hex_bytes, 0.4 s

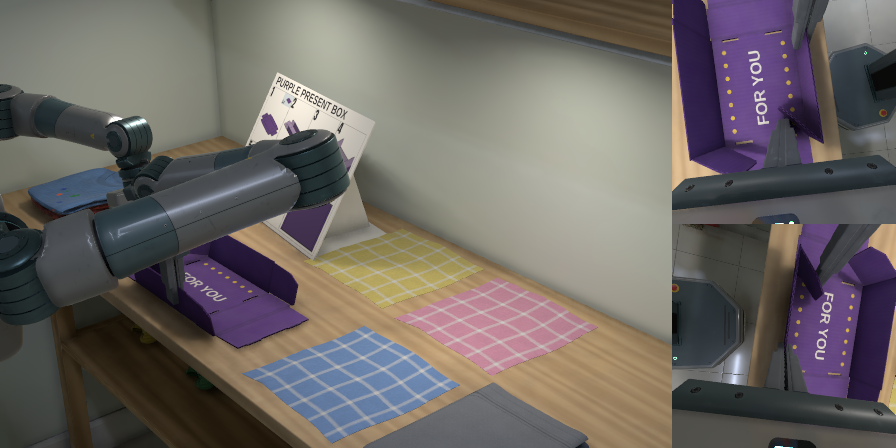R -319 914 1750, -3 96 28, 78 -16 61, 2. L -367 927 1889, 17 96 -22, -79 0 -62, 0. Base. Camera 1754, -1 41 91, 100 3 0

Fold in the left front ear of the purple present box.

7FB8017FF800800800FD26937C8777800800800FFF800800800
